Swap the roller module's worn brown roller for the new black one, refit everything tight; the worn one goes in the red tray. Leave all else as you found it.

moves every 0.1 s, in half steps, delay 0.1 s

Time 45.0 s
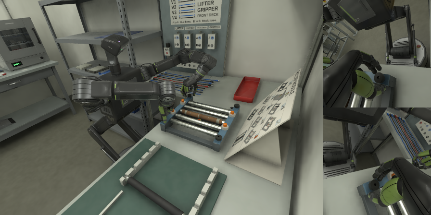C532 R489618421499600499500501600033t515523624i523571626m507571625r490540566l478539559e423557387 L527618477499600499600501493034t514478625i524429625m506429626r490460566l479461559e531577544

R496498503500606496500 L498500499501582498500e492474437
R498496504500576496500e438476501 L499498502501558498500e486464459
R496494503499532497500 L498496504501524498500
L501498503
hold
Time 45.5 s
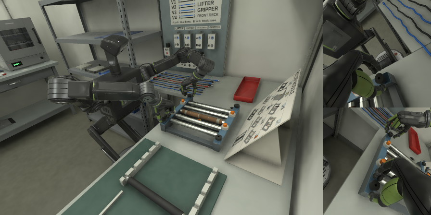C532 R488617421499600500560500580033t515523624i523571626m507571625r490540566l478539559e406552384 L527617477500600500584500446034t514478625i524429625m506429626r490460566l479461559e529572532

R499500502
hold
L496498500
R496498503 L496500500
L496500500
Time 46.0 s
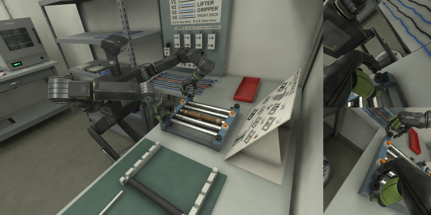C532 R488617421500600500560500580033t515523624i523571626m507571625r490540566l478539559e406552384 L527618477500600500585500447034t514478625i524429625m506429626r490460566l479461559e529572531

hold
hold
Rt500505500i500494500m500495500 Lt501493500i500505500m500506500
hold
Rt500505500i500493500m500495500 Lt500493500i500505500m500506500
Rt500505500i500493500m500495500e501506494 Lt500499500i500505500m500506500
